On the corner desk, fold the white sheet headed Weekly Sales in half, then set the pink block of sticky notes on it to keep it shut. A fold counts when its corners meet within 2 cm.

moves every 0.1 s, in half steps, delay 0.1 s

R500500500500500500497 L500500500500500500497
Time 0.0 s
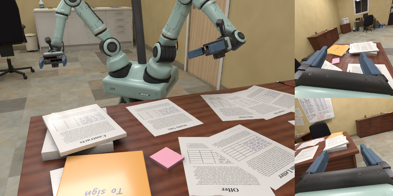C523 R387578539525507403403503475094e400506612 L547551479423507436443537573094e547501554

R517502498497496506500 L500506500501500499500
R543506496495488513494 L500518497506500497494
R572510492490478521500 L500532497511498495500
R589514490487472526495 L500542494516498493495
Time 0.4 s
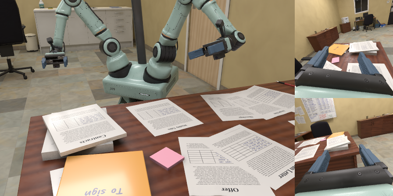C523 R391579539528506404404498472087e399506611 L547553479423509436443537574087e547501554

R599516489486470529500 L499548496517498492500
R602516489485470531496 L499552496520498492495
R605516489486470532500 L499554496520498492500
R604516490485468531496 L499556496521498491495
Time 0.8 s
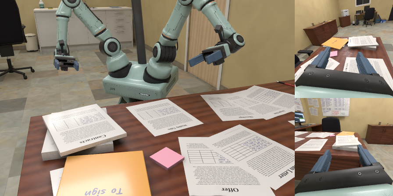C523 R408582537544505410413479456078e398508609 L547561478425519437444531577077e548501552

R602516492486468532500 L500556494520498489500
R602518492485468531496 L500556494520498489495
R601520490485470531500 L500554494521498491500
R599520489485470531495 L499556496521500491495
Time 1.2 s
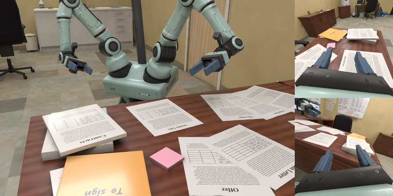C523 R427585535559507420429458444070e397509605 L547571477427531439444525579067e548502550

R597522486486470532500 L499554496521498491500
R597524486486468532496 L499556496519498491495
R597526486486468532500 L502554496519498491500
R597528489486470529496 L500556497520498492495
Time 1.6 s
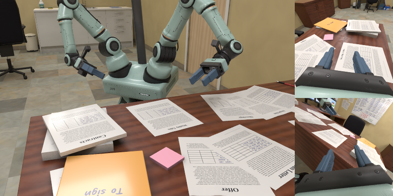C523 R444589532571513431450441437061e397511600 L547581476430543443445518581057e549504547

R598528490485470531500 L502554496521498491500
R602530494485470531496 L500554497521498491495
R602532497486470532500 L500554497520498489500
R600534499486470532495 L500554497520498489496
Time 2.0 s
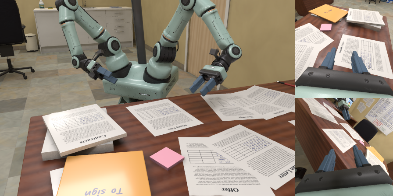C523 R462594531580522444475428436053e397513592 L547591476433553449445510583047e549506543

R600534499486470532500 L500554497519498491500
R598534496485470531497 L500550497520498492497
R591534494486472529500 L500544497517498492500
R581532492489474527500 L500538497516498493500
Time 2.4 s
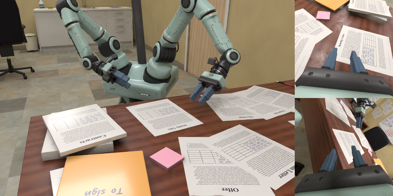C523 R480600530584533457501420440045e401516582 L547600475437563455444503583040e549508540

R558522495491480520500 L500526497
R533512497
L500504500501500499500
hold
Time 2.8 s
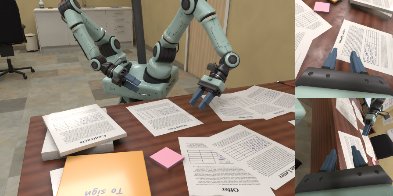C523 R490604529584541464516418445045e406518574 L547604475438567458444500583040e549510537

hold
R499504499 L499504499
R500528494 L487524493
R502554487500502500500 L478546488
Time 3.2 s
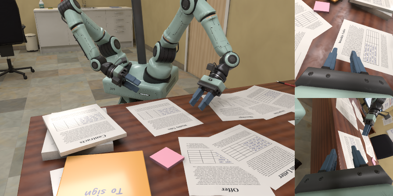C523 R489604529584541464516418445045e406518574 L547605475439567458444500583040e549510537

R503572483 L476558487
R505568485 L486552491
R503546492 L494538497
L500526500
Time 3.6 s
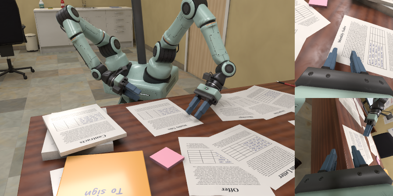C523 R490616527584540464516418445045e405527565 L544614473439567458444500583040e549514532

hold
hold
hold
R500502500 L487506507501504499500
L474504513501508499500
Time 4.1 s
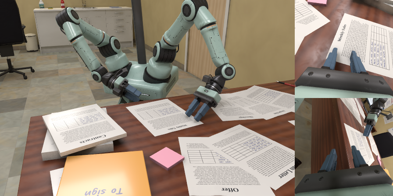C523 R490617526584540463516418445045e405529563 L543615473438567458444500583040e550516530

R499502499 L454504521500514500500
R499502499 L444504525500516500500
L437504529500518500500
L438504531501518499500
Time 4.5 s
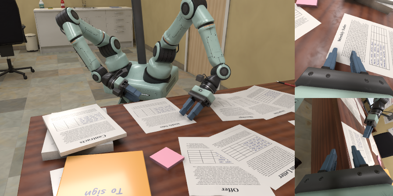C523 R490617526584541464516418445045e405529563 L536615476435566462450501587040e549515531

L444504528501518499500
L454504521501514499500
L471504513
L486504508
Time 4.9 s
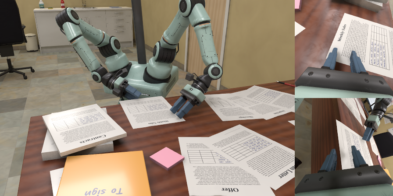C523 R490617526584541464516418445045e405529563 L527615480432567469459500591040e547513532

L496504504500502500500
hold
L499504501
R501498499500500500475
R501494499
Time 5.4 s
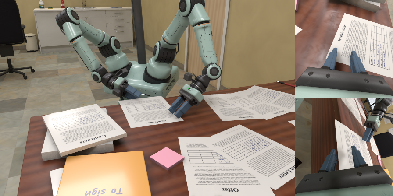C523 R490617526584541464516418445045e405529563 L526615481432567470460500591040e547512533

R501490499500498500460
R500490500500498500480
hold
hold
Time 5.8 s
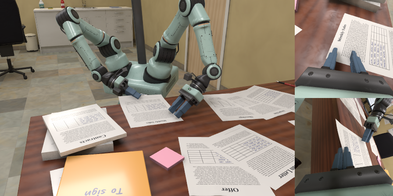C523 R490616526584541464516418445005e405528563 L526615481432567470460500592040e547512532

R500500500503500500500
R502494496510500502500
R503486492518500505500
R505476487529500508500
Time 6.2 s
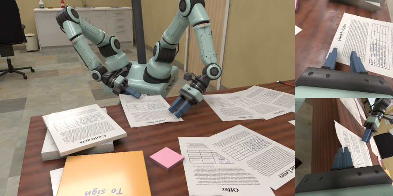C523 R490616526584541465516419444005e405528564 L526615481432567470460500592040e547512532

R506470486538502511500
R508468485543504514500 L499504501501504499500
R509466483543506514500
R510466482543506514500 L496504501501506499500
